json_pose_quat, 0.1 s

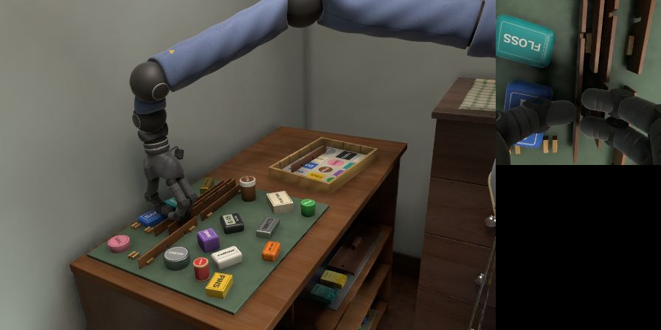R 895 62 32, -10 2 -99, -98 19 10, 4, tips 0 -14 159, 15 12 160, -15 12 160. Camera 321 902 597, 36 -84 -40, -93 -36 -7
{"arm": {"position": [0.895, 0.062, 0.032], "rotation": [0.034, 0.636, -0.770, -0.038], "gripper": 0.004, "thumb": [0.000, -0.014, 0.159], "index": [0.015, 0.012, 0.160], "middle": [-0.015, 0.012, 0.160]}}

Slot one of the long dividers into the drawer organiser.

{"arm": {"gripper": 0.000, "thumb": [0.000, -0.009, 0.159], "index": [0.015, 0.007, 0.160], "middle": [-0.015, 0.007, 0.160]}}
